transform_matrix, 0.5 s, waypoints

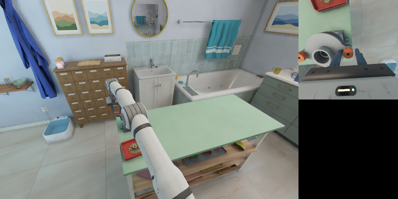R 783 208 1001, -1 -1 -100, -7 100 -1, 42. Camera 10 131 1598, 81 -17 -55, -21 -98 0
matrix: -0.998 -0.068 -0.006 0.783 -0.068 0.998 -0.006 0.208 0.006 -0.005 -1.000 1.001; gripper: 0.042

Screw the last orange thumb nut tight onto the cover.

matrix: -0.998 -0.068 -0.006 0.782 -0.067 0.998 -0.006 0.207 0.007 -0.005 -1.000 1.000; gripper: 0.034
